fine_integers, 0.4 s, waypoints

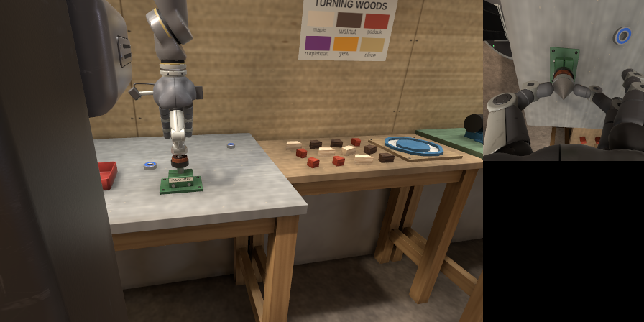R 449 -175 933, 0 0 -100, 100 -5 0, 33, tips 0 -29 159, 30 109 168, 0 27 161, -30 112 168. Camera -229 -138 1169, 88 -27 -38, -28 -96 2
44934,-17460,93293,-22790,-21599,50,3298,0,-2927,15891,3034,10934,16797,0,2701,16057,-3034,11159,16756

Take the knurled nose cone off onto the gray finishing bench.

45006,-17378,93453,-11956,-29040,58,1812,0,-1507,15185,3034,10757,16925,0,617,15079,-3034,11219,16706
